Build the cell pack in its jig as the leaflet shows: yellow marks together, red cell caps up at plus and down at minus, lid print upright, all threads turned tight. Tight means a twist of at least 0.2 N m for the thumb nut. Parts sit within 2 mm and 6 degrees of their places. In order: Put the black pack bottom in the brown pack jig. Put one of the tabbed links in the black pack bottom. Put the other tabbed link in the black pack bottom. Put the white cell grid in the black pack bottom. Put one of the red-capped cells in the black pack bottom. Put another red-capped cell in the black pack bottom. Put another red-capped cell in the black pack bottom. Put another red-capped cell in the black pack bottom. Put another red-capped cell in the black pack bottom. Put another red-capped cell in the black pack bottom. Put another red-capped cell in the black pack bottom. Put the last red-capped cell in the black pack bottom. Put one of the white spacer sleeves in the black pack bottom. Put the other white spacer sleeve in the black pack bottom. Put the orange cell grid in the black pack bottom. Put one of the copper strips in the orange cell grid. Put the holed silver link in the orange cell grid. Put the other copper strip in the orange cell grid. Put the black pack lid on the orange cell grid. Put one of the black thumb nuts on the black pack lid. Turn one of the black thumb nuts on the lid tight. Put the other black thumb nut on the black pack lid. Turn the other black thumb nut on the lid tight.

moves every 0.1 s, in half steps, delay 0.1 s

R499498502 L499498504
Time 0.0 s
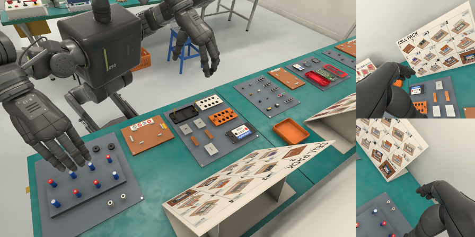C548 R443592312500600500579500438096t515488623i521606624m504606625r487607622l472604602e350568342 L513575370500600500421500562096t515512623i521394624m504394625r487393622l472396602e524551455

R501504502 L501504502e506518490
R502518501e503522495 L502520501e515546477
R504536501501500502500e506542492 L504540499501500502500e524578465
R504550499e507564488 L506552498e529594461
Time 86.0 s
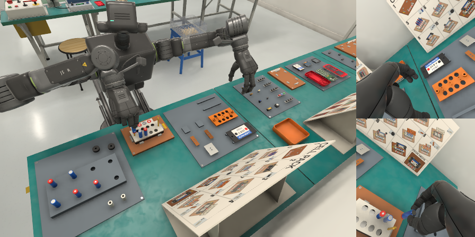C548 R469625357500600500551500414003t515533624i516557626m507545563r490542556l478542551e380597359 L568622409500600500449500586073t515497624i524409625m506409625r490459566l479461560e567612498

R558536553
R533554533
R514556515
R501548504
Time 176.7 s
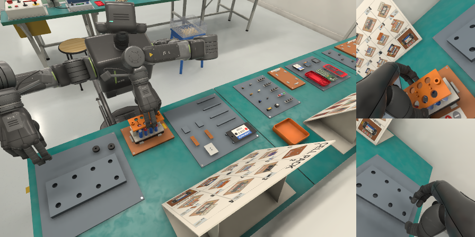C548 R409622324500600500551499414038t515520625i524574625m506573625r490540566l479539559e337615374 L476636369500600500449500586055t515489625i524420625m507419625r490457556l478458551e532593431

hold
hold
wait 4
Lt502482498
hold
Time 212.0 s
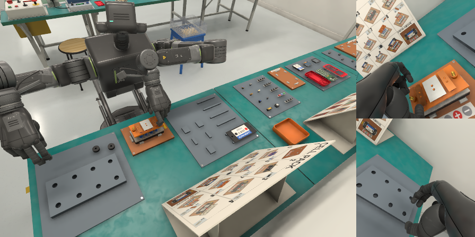C548 R409622324500600500551500414038t515520625i524574625m506573625r490540566l479539559e337615374 L486637374494600494449502586031t516485607i516421607m506456575r490460566l479461560e545599440

L596468502501500498500e543502555
L610486502503500497500
L612494501
L610500502501500498500
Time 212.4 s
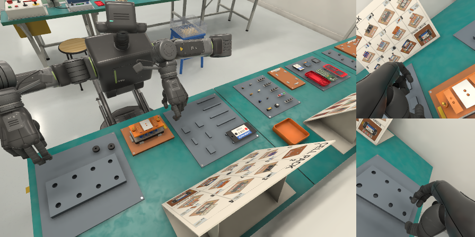C548 R410622324500600500551500414038t515520625i524574625m506573625r490540566l479539559e337615374 L505631374495600495449501586031t516485607i516421607m506456575r490460566l479461560e554601451

L611504504501500498500
L611510504501500498500e532524550
L609512504501500498500
L608514502501500498500
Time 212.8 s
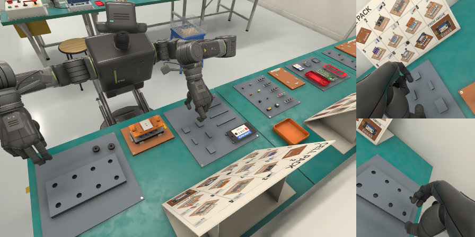C548 R410622324500600500551500414038t515520625i524574625m506573625r490540566l479539559e337615374 L527633374496600497450501586031t516485607i516421607m506456575r490460566l479461560e561606462

L608516502501500498500
L610520502503500495500
L608522502e514522529
L606526503501498498500e511518526
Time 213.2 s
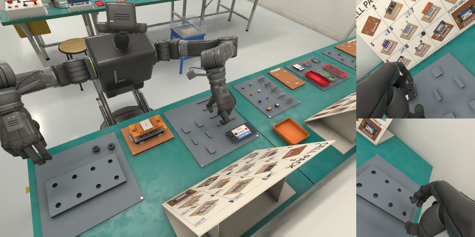C548 R410622324500600500551500414038t515520625i524574625m506573625r490540566l479539559e336615374 L546636374497600498450500587031t516485607i516421607m506456575r490460566l479461560e564611467

L602528504501498498500
L592530503
L577530502
L554528502499500498500
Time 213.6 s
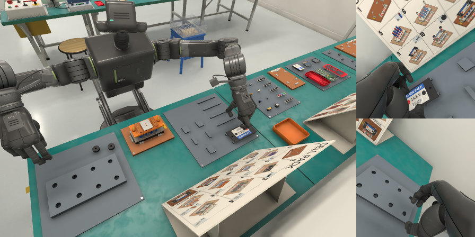C548 R410622324500600500551500414038t515520625i524574625m506573625r490540566l479539559e336615374 L567642374499600500449500586031t516485607i516421607m506456575r490460566l479461560e566615471

L533524501
L515514502
hold
hold
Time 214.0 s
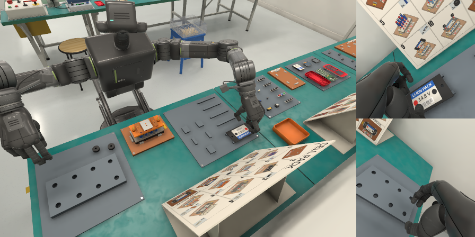C548 R410622324500600500551500414038t515520625i524574625m506573625r490540566l479539559e336615374 L575647374499600500449500586031t516485607i516421607m506456575r490460566l479461560e567618472

hold
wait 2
L498498501
hold
hold
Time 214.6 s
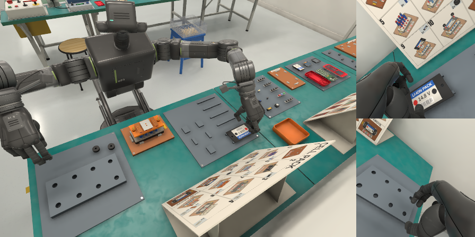C548 R410622324500600500551500414038t515520625i524574625m506573625r490540566l479539559e336615374 L575647374500600500449500586031t516485607i516421607m506456575r490460566l479461560e567618472

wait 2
Lt501501504i500497506m499500504
Lt502508512i501489514m499495522
Lt500518516i504479516m499472543
Lt497523510i504479509m499449542
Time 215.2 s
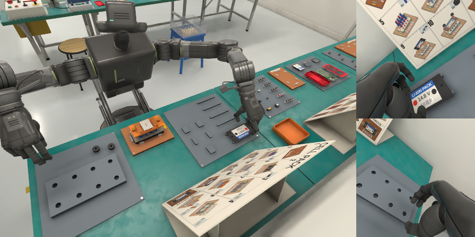C548 R410622324500600500551500414038t515520625i524574625m506573625r490540566l479539559e336615374 L575647374500600500449500586042t517490616i517412619m506455591r490460566l479461560e567618472

Lt499517504i506491503m500447525
Lt500509500i504496500m502468506
Lt500504500m502484500
hold
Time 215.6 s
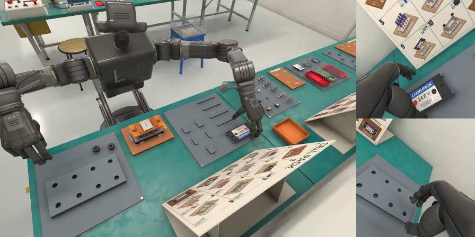C548 R410622324500600500551500414038t515520625i524574625m506573625r490540566l479539559e336615374 L575647374500600500449500586096t516511623i523396625m505399626r490460566l479461560e567618472

Lt499496501i501503500m500503499
Lt500490502i501508501m500511500
Lt500486501i500510500m500512500
Lm500505500
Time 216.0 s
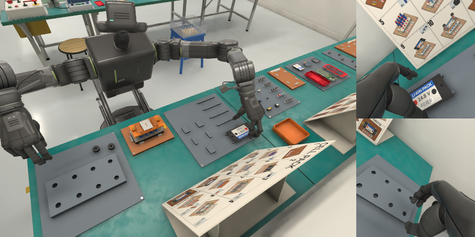C548 R410622324500600500551500414038t515520625i524574625m506573625r490540566l479539559e336615374 L575647374500600500449500586084t515504624i524406628m506404625r490460566l479461560e567618472

Li500503498m500505500
Lt500505499i500493499m500502500
Lt500498500i500499501m500507500r500499498l500500498
Lt500500499i500503500m500501500r500500501l500500499
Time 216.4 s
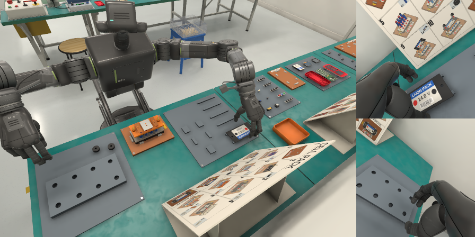C548 R410622324500600500551500414038t515520625i524574625m506573625r490540566l479539559e336615374 L575647374500600500449500586079t515500625i523404626m506408625r490460566l479461560e567618472

Lt500498500i500502500m500501500r500500501
Lt500493500i500504500m500504500r500500498l500500499
Lt500500499i500501499m500499500r499500500l500500501
Lt500498500i500500499m500501500l500500501
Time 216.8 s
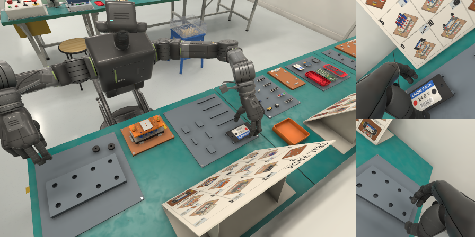C548 R410622324500600500551500414038t515520625i524574625m506573625r490540566l479539559e336615374 L575647374500600500449500586068t515494625i523409626m506413625r490460564l479461558e567618472

L501500502t500504499i500499499m500497500r500500502
L501510502m500498500
L501522502
L501526502
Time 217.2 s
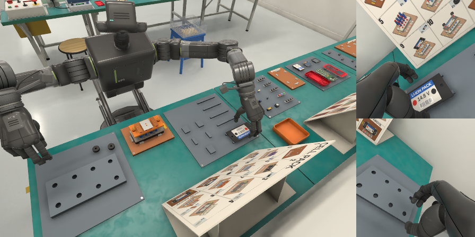C548 R410622324500600500551500414038t515520625i524574625m506573625r490540566l479539559e336615374 L575650374500600500449500586073t515497624i523409625m506410625r490460566l478461559e567619473

L501522502
L501520502
L501516502
L500508500
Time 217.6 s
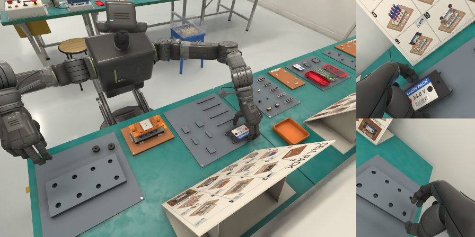C548 R410622324500600500551500414038t515520625i524574625m506573625r490540566l479539559e336615374 L575654374500600500449500586073t515498624i523409625m506410625r490460566l478461559e567621473

L498502501
hold
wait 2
Lt500494500i500507500m500505500
hold
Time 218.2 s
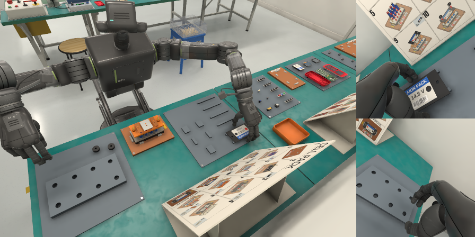C548 R410622324500600500551500414038t515520625i524574625m506573625r490540566l479539559e336615374 L575655374500600500449500586073t515498624i523409625m506409625r490460566l478461559e567621473

Lt500494500i500506500m500505500
Lt500495500i500506500m500505500
Lt500495500i500506500m500505500
Lt500499500i500501500m500505500
